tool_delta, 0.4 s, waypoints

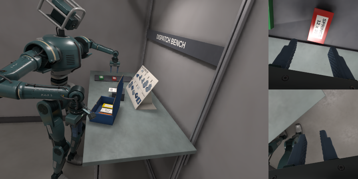R -208 517 554, -2 100 -1, -20 -1 -98, 26. L -159 540 1595, -1 100 0, 98 1 19, 61. Base. Camera 648, 6 41 91, 99 -14 0

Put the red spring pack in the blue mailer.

R500500500 L516510533500500501509 B500500500
